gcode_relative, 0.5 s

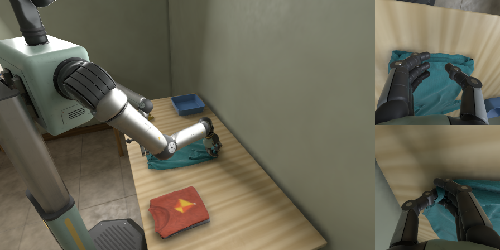R 656 -337 36, 29 -17 -94, -81 48 -34, 0, tips 0 -5 143, 23 1 144, 0 12 148, -23 3 144. L 393 -28 62, 14 11 -98, 50 85 17, 30, tips 0 25 145, 23 -23 147, 0 -23 147, -23 -23 147. Base. Camera -195 -813 897, 64 52 -57, 63 -78 0

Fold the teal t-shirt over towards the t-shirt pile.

T2 G91 G1 X27.0 Y30.9 Z18.1 A-3.4 B1.9 C-0.1 S38.3
T2 M100 (thumb) 0.0 3.1 0.1
T2 M100 (index) 0.0 -2.1 0.1
T2 M100 (middle) 0.0 -2.1 0.1
T2 M100 (ring) 0.0 -2.2 0.1
